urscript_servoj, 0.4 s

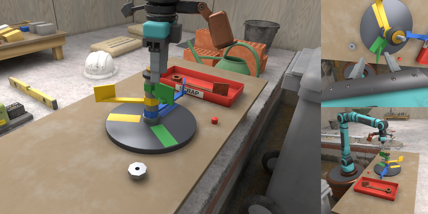R joints 9 3 96 0 81 145, 683 -104 406, 0 0 -100, 42 -91 0, 56. Base. Camera 346 300 618, 55 -67 -50, -76 -65 3
servoj([0.1646, 0.0584, 1.6740, -0.0011, 1.4106, 2.5383])
rq_move(125)
set_base([0.000, 0.000, 0.0000])

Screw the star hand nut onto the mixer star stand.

servoj([0.1076, 0.0266, 1.7206, -0.0046, 1.3959, 1.6593])
set_base([0.000, 0.000, -0.0001])
